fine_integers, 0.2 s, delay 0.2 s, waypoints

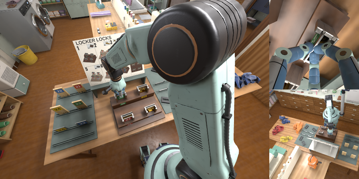R 386 246 164, -6 -2 -100, 97 22 -6, 0, tips 0 -9 147, 6 4 145, -7 4 146. Base. Camera 42 200 715, 55 -8 -83, -14 -99 0
38557,24646,16370,-19431,-24229,836,44,0,-941,14721,560,422,14514,-697,439,14579,0,0,0

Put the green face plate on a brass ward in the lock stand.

38655,24654,16365,-19431,-24240,802,616,0,-1276,14575,968,606,14514,-1089,622,14578,45,-15,-1
